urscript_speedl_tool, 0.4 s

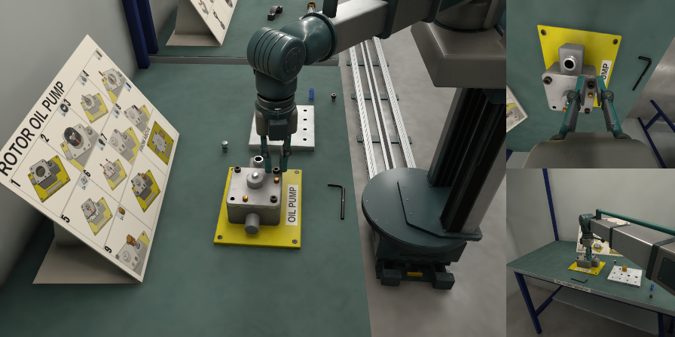R 25 530 603, 0 100 0, 100 0 5, 17. Base. Camera 1477, -2 67 74, 100 3 0

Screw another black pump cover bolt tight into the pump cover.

speedl(in_tool([-0.003, -0.010, 0.000, 0.00, 0.00, -1.83]), a=5)
rq_move(210)
set_base([0.000, 0.000, 0.000])
